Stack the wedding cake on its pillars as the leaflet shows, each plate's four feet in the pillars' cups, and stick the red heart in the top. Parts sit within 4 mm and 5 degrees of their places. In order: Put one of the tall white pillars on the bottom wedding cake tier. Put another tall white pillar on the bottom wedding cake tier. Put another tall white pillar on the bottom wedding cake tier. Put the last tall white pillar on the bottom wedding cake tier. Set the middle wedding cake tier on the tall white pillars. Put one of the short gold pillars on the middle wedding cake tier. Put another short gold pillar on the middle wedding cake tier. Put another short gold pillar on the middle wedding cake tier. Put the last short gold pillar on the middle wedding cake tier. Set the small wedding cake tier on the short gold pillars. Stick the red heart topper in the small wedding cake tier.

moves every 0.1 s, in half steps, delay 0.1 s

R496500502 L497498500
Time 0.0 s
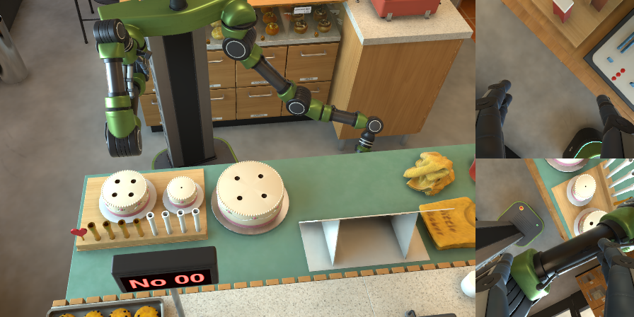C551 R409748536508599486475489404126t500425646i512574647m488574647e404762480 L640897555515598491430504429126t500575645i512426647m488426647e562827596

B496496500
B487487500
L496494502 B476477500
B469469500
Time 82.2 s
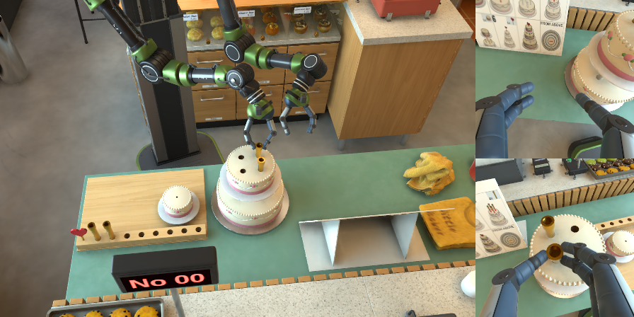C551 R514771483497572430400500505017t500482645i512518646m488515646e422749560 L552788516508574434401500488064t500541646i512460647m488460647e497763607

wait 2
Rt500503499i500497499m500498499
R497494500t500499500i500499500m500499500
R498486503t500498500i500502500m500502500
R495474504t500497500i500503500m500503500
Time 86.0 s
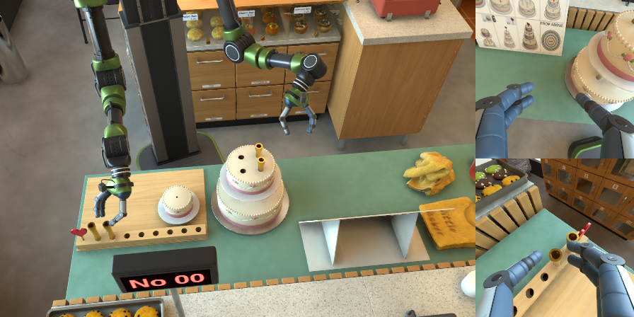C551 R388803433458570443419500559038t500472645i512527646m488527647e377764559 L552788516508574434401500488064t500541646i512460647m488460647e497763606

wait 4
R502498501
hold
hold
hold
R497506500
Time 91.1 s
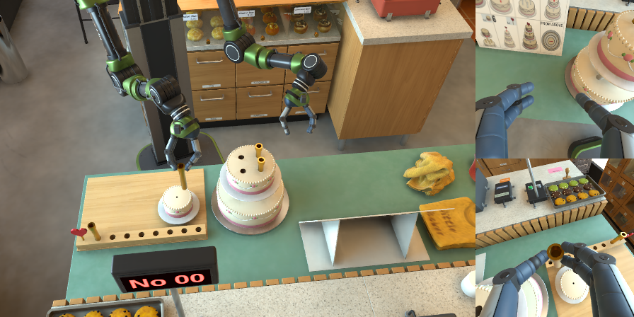C551 R459756453493570429400499509016t500483645i512518647m488515646e398758553 L552788516508574434401500488064t500541646i512460647m488460647e497763607

R618464539501474498500
R620468539501474498500
R622472540501476498500
R616480538500478500500
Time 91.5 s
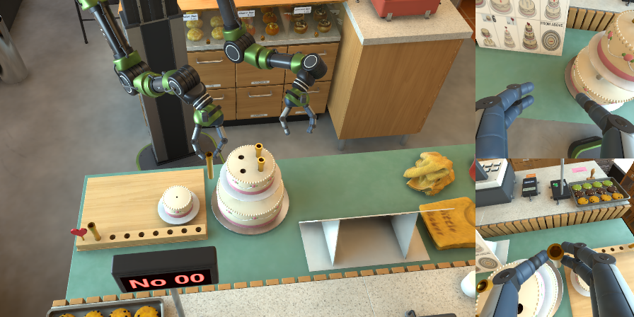C551 R478751458503570429400500495016t500483645i512518647m488515646e405754550 L552788516508574434401500488064t500541646i512460647m488460647e497763607

R606490535498482499500
R583502529498486499500
R555512520
R528512513501494498500i500491497
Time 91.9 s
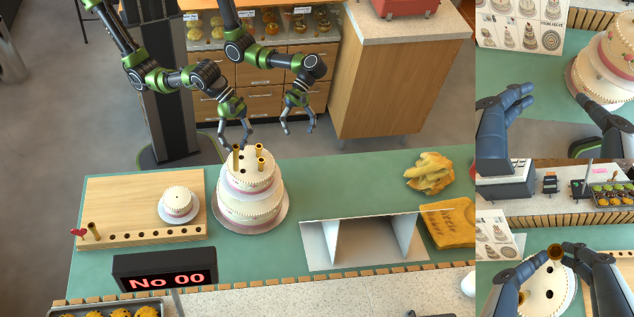C551 R497750464511570430401499484016t500483645i512518647m488515646e414750549 L552788516508574434401500488064t500541646i512460647m488460647e497763607

R508510506
hold
hold
hold
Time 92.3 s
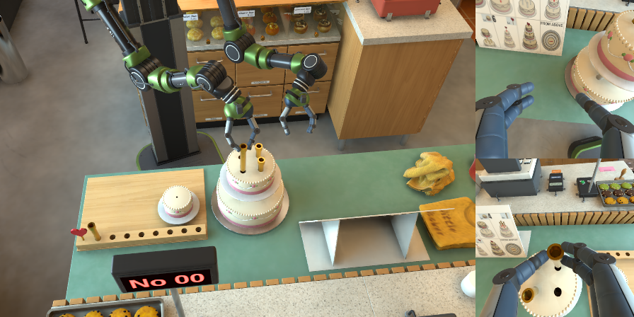C551 R501752465513570430402500482016t500483645i512518647m488515646e415749550 L552788516508574434401500488064t500541646i512460647m488460647e497763607

hold
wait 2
R494498501
hold
hold
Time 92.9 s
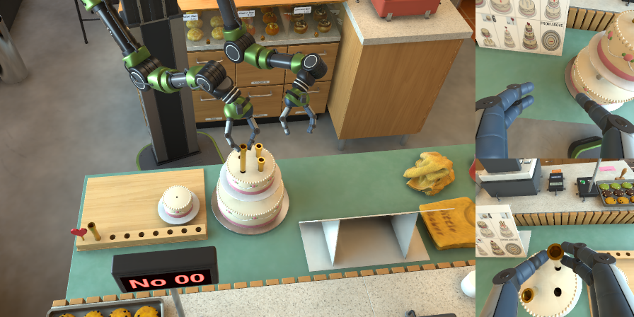C551 R501752465513570430402500481016t500483645i512518647m488515646e415749550 L552788516508574434401500488064t500541646i512460647m488460647e497763607

hold
R497504508498500499500
R497512515
R497520515
R496526509498500499500
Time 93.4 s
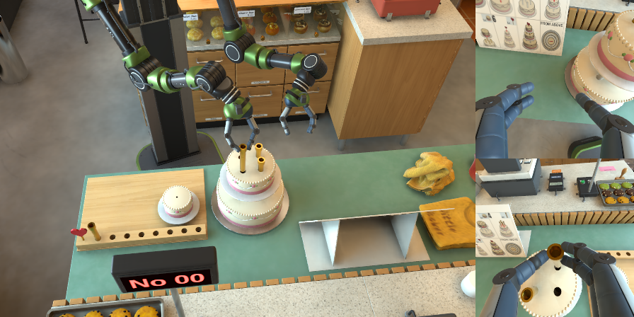C551 R501753466513570430402500481016t500483645i512518647m488515646e414750551 L552788516508574434401500488064t500541646i512460647m488460647e497763607

R496538505
R496552502
R497566500
R497574500
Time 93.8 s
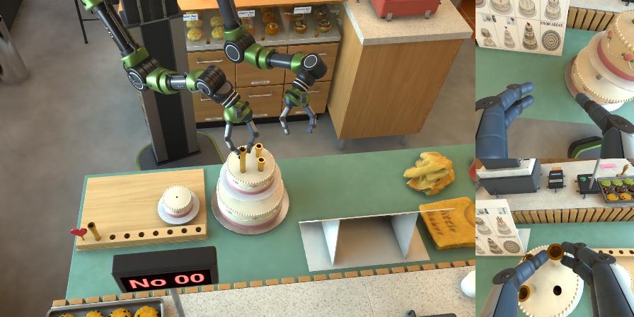C551 R501759467513570430402500482016t500483645i512518647m488515646e412752553 L552788516508574434401500488064t500541646i512460647m488460647e497763607

R497564500
R496548502
R496524502
R496510502
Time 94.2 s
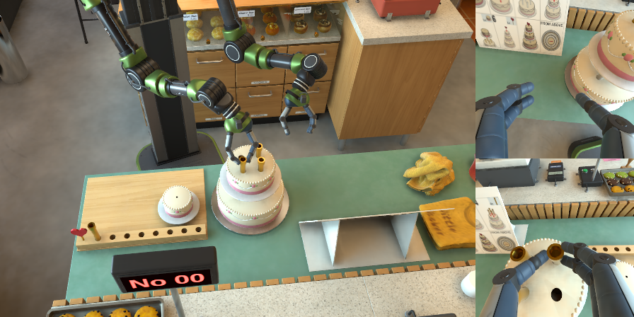C551 R501770467513570430402500482016t500483645i512518647m488515646e410754554 L552788516508574434401500488064t500541646i512460647m488460647e497763607

hold
hold
hold
Rt500505498i500493497m500496499
R497494500t500502499i500497499m500499499
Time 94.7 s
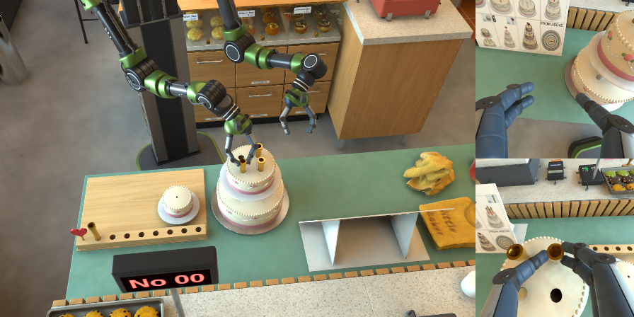C551 R501772467514570430402500481016t500483645i512518647m488515646e409754555 L552788516508574434401500488064t500541646i512460647m488460647e497763607

R498486503t500499500i500501500m500501500
R495472504t500498500i500503500m500503500
R482452504500502500500t500497500i500504500m500504500
R463440500500506500500t500496500i500504500m500505500
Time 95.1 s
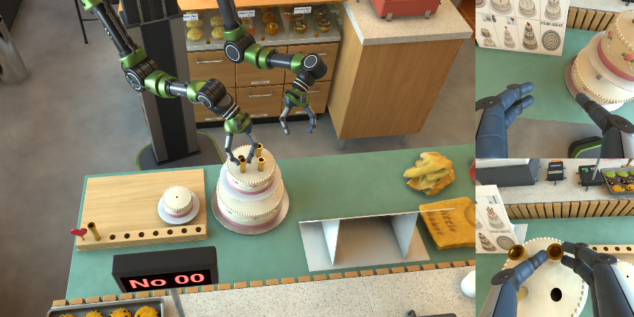C551 R500770467514570430402500481020t500481645i512519647m488516646e409754555 L552788516508574434401500488064t500541646i512460647m488460647e497763607

R425454490500510500500t500492500i500507500m500509500
R395482478500514500500t500493500
R374506470500518500500
R367520465500520500500
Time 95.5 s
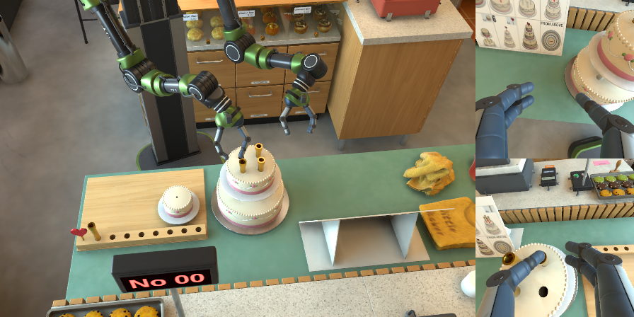C551 R490763466510570429401500486034t500474645i512525646m488524646e405756555 L552788516508574434401500488064t500541646i512460647m488460647e497763607

R367528462500522500500t500499500
R368532463500522500500
R368536463500524500500
R370538464500524500500
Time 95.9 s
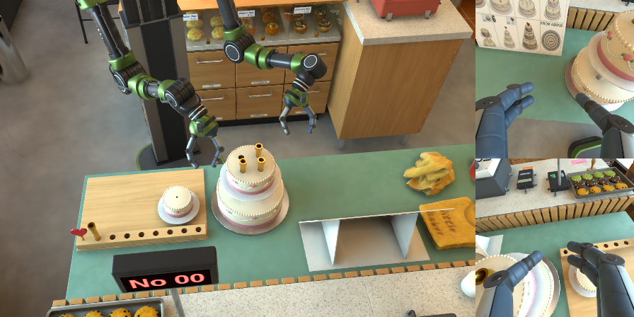C551 R468767459502570429400501498038t500472645i512527646m488526646e395761558 L552788516508574434401500488064t500541646i512460647m488460647e497763606

R371538463499524502500
R371540463499524502500
R371540463499526502500
R371542463500526500500
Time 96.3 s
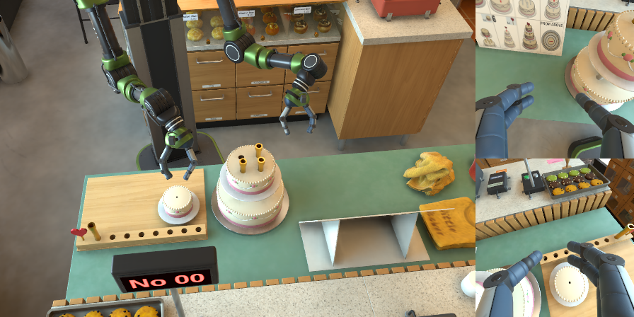C551 R446774453492570429401501512038t500472645i512527646m488526646e386764562 L552788516508574434401500488064t500541646i512460647m488460647e497763606

R372544461500526500500
R374546462500524500500
R374546462500524500500
R373546464500524500500
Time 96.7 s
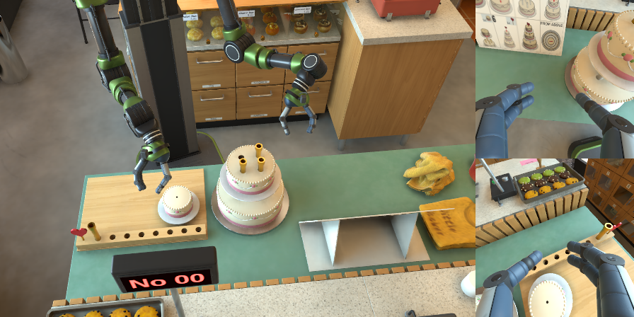C551 R421782445480570431404501528038t500472645i512527646m488526646e379765565 L552788516508574434401500488064t500541646i512460647m488460647e497763606

R373548464500524503500
R376550464500522503500
R376552464499520502500
R378552463500520500500
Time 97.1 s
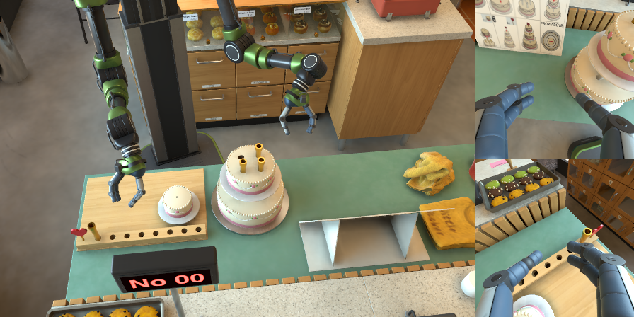C551 R402790439472570435408500539038t500472645i512527646m488526646e377765565 L552788516508574434401500488064t500541646i512460647m488460647e497763606

R386552466500518500500
R400548471500516500500
R425540480
R451530489
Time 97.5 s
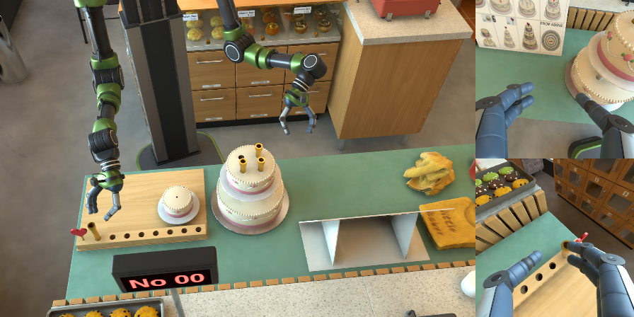C551 R382799433465571438413500549038t500472645i512527646m488526646e374765562 L552788515508574434401500488064t500541646i512460647m488460647e497763606

R475518494
R488508499
hold
hold
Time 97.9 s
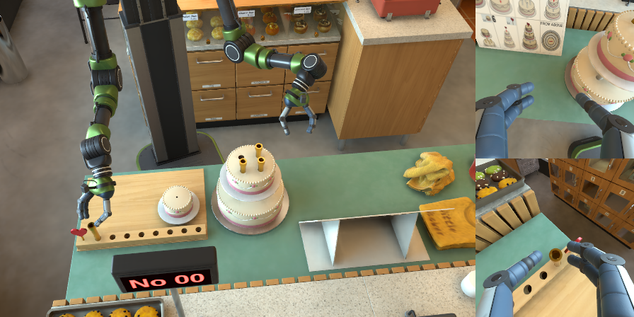C551 R376803432464570439414500551038t500472645i512527646m488526646e373765561 L552788516508574434401500488064t500541646i512460647m488460647e497763606

hold
hold
R500498503
hold
hold
R500498503
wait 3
R498506499500502500500
R497516498
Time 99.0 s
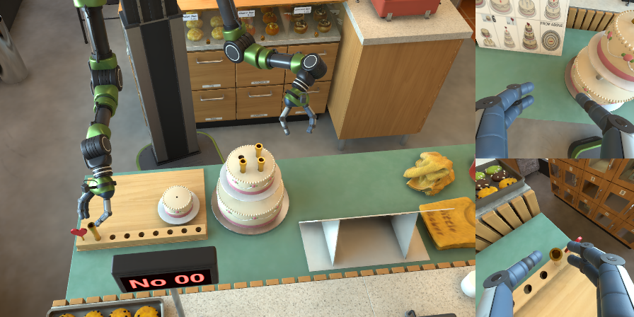C551 R376803432464570439414500551038t500472645i512527646m488526646e373765561 L552788516508574434401500488064t500541646i512460647m488460647e497763606

R495530496
R495540496
R495538496
R497530498
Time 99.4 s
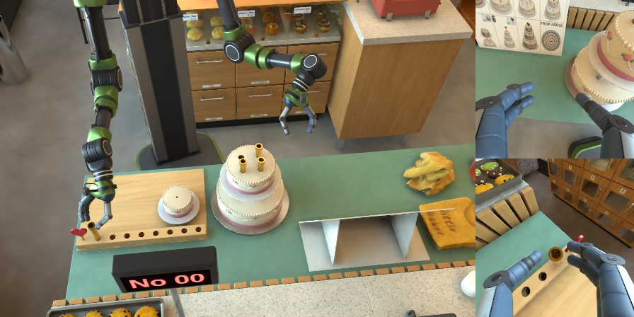C551 R375809431463570439414500552038t500472645i512527646m488526646e373764560 L552788515508574434401500488064t500541646i512460647m488460647e497763606

R497518500497500500500
hold
hold
R500498503500500500500
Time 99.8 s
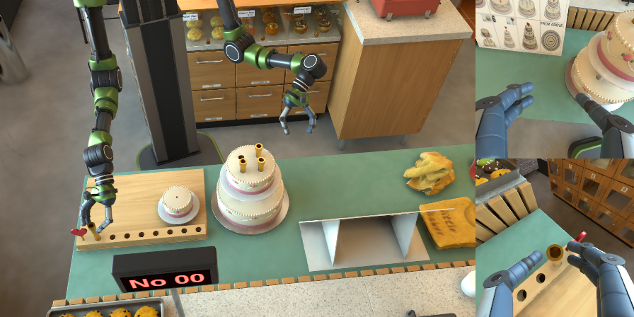C551 R375812430463570439414500552038t500472645i512527646m488526646e373764560 L552788515508574434401500488064t500541646i512460647m488460647e497763606

hold
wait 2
Rt500505500i500495500m500496500
hold
Rt500505500m500496500
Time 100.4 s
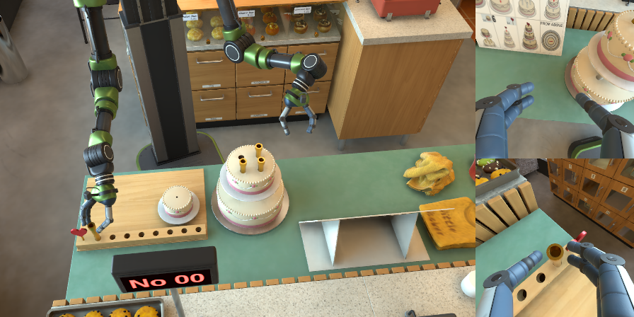C551 R375812431463570439414500552036t500473645i512526646m488526646e373764560 L552788515508574434401500488064t500541646i512460647m488460647e497763606

Rt500505500i500495500m500496500
Rt500505500i500495500m500496500
Rt500505500i500495500m500496500
Rt500505500i500495500m500496500
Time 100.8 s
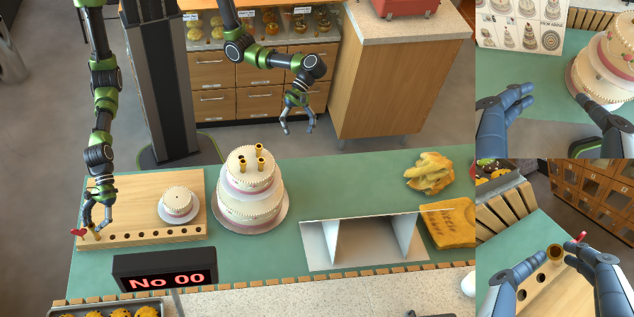C551 R375812431463570439414500552024t500480645i512520646m488521646e373764560 L552788516508574434401500488064t500541646i512460647m488460647e497763606

Rt500502500i500495500m500496500
R499492502t500499500i500500499m500496501
R499482502m500496501
R499460502i500501499m500495500
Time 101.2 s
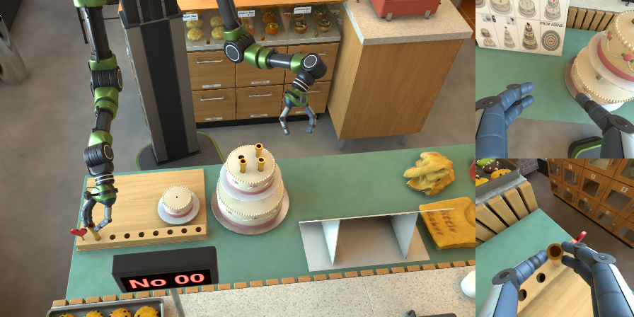C551 R375811431463570439414500552019t500481646i512518647m488516647e373764560 L552788516508574434401500488064t500541646i512460647m488460647e497763606

R499432502m500494499
R502404501t500504499i500498500m500498499
R508384506500498500500t500506498i500497500m500498499
R529384514500496500500m500499499
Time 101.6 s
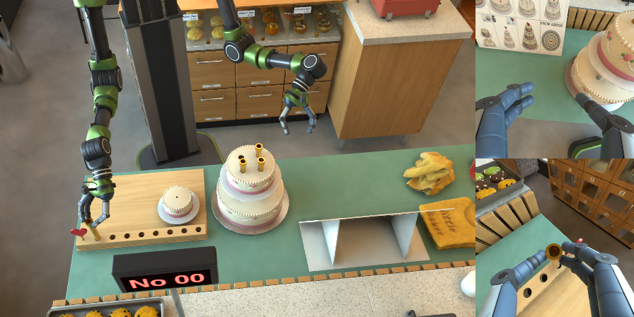C551 R375802430463570439414500551019t500480646i512519646m488513647e373764560 L552788515508574434401500488064t500541646i512460647m488460647e497763606

R559398528500490500500m500497498
R584416537500486500500t500505499i500496499m500495498
R601430544500484500500t500506498i500495498
R609438547500484500500t500507498m500494498
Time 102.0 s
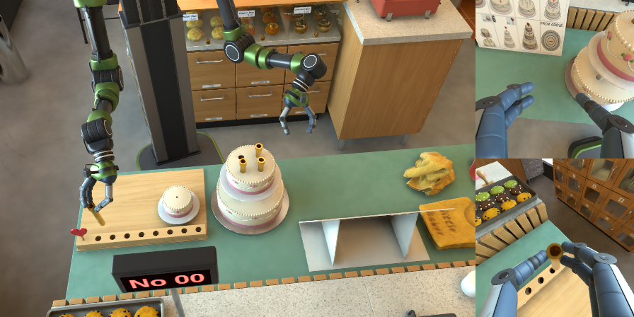C551 R384784434466570437412500547017t500482645i512518647m488514646e374765561 L552788515508574434401500488064t500541646i512460647m488460647e497763606

R612444550500482500500t500506498m500495498
R615446549500480500500
R615450549500480500500m500495499
R615452549501480498500
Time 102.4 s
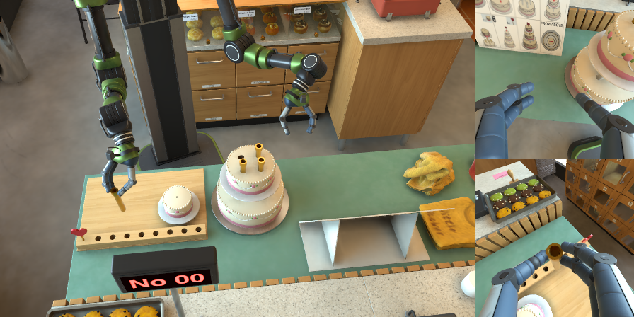C551 R404774442473570434407500538017t500482645i512518646m488514646e377765563 L552788516508574434401500488064t500541646i512460647m488460647e497763606

R615454549501478498500
R615454549500478500500
R617456551500478500500
R617458551500478500500
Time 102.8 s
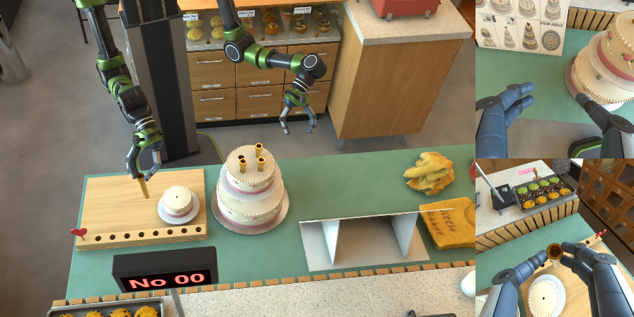C551 R427765451482570430403500524017t500482645i512518646m488514647e383764562 L552788516508575434401500488064t500541646i512460647m488460647e497763606

R617458551501478498500
R618460552501478498500
R617464553501478498500
R618464552500478500500
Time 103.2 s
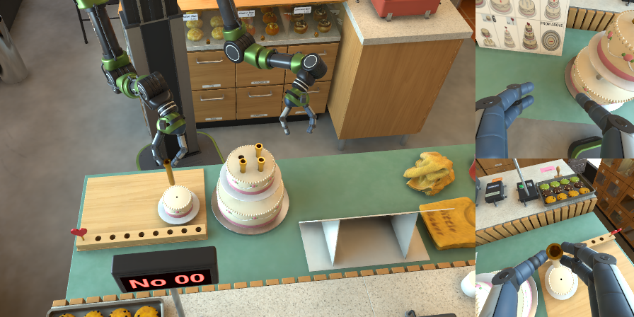C551 R445759458490570429401500513017t500482645i512518646m488514647e388763561 L552788516508574434401500488064t500541646i512460647m488460647e497763606

R617466551500478500500
R618466552501478498500
R618470552501478498500
R620472553500480497500
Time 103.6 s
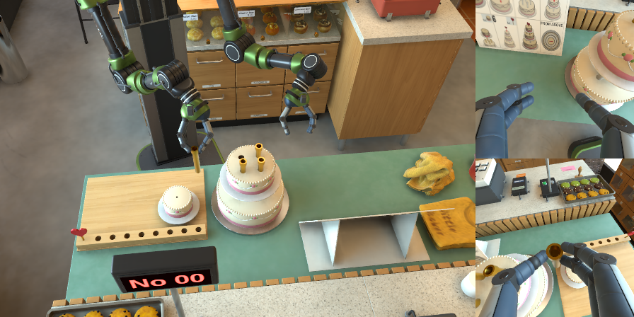C551 R466753467499570428400499501017t500482645i512518646m488514647e397760559 L552788516508574434401500488064t500541646i512460647m488460647e497763606

R620478553498482499500
R615484549500484500500
R606492545500486500500
R584502537501488498500
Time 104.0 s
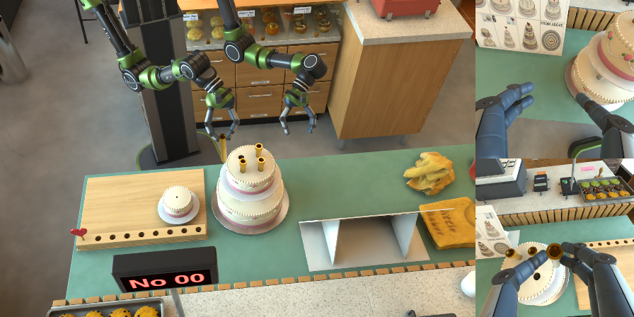C551 R487750475507570429401499490017t500482645i512518646m488514647e407756558 L552788516508574434401500488064t500541646i512460647m488460647e497763606

R556512526
R528514516
hold
hold
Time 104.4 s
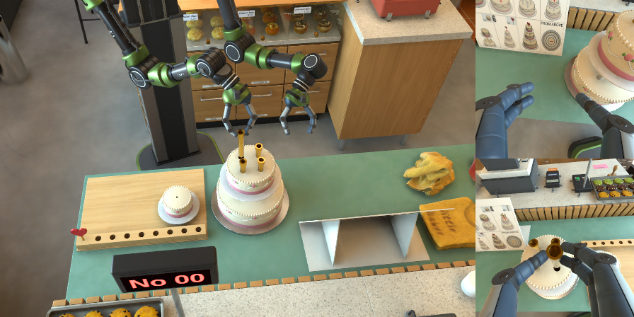C551 R499751480510570429401500485017t500482645i512518646m488514647e412754558 L552788516508574434401500488064t500541646i512460647m488460647e497763607

hold
hold
hold
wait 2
R494498501
